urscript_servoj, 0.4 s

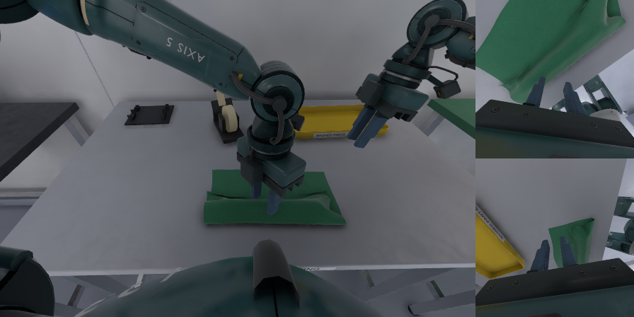R joints 104 46 -95 89 -66 94 -54, 470 -205 123, -15 19 -97, -98 -16 12, 22. L joints 124 11 -115 112 -54 62 37, 317 -11 72, -11 -4 -99, -71 -69 11, 37. Torso joints 260. Base. Head 8 45. Camera 109 11 390, 70 10 -71, 14 -99 0
servoj([1.8236, 0.7981, -1.6537, 1.5611, -1.1476, 1.6468, -0.9361]) # right
rq_move(204) # right
servoj([2.1721, 0.1878, -2.0046, 1.9511, -0.9490, 1.0880, 0.6532]) # left
rq_move(169) # left
set_torso([0.260])
set_base([0.000, 0.000, 0.0000])
set_head([0.1388, 0.7902])

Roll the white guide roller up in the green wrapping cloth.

servoj([1.8056, 0.8696, -1.6219, 1.5555, -1.1963, 1.5575, -1.0174]) # right
servoj([2.2462, 0.0381, -2.0271, 1.9635, -0.9922, 1.0078, 0.9373]) # left
